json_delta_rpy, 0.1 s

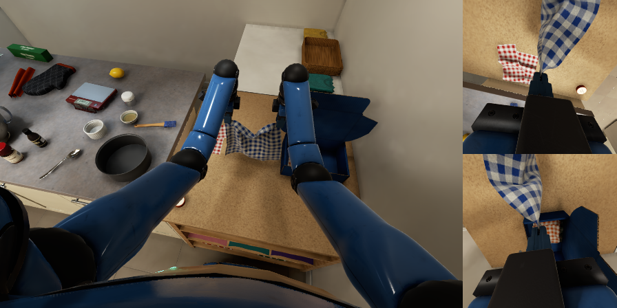R 673 -118 286, 5 0 -100, 100 0 5, 2. L 673 92 283, 5 0 -100, -100 1 -5, 2. Base. Head 7 56. Camera 101 8 893, 55 7 -83, 12 -99 0

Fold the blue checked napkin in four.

{"right": {"position": {"x": 0.1, "y": 0.5, "z": 8.3}, "grip": 0.05}, "left": {"position": {"x": -0.4, "y": -0.1, "z": 8.4}, "grip": 0.00}}
